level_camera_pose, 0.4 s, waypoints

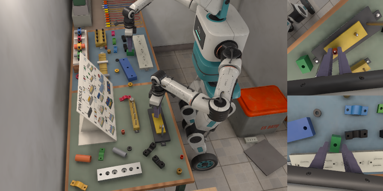R -91 1052 1440, 0 100 0, 3 0 100, 40. L 72 1059 863, 0 100 0, -35 0 -94, 15. Base. Camera 1110, 0 73 69, 100 0 0
R477763610500600500503500600040 L518765466500600500465500406015 B500500500

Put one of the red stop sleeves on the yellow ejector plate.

L518768466500600499465500406000
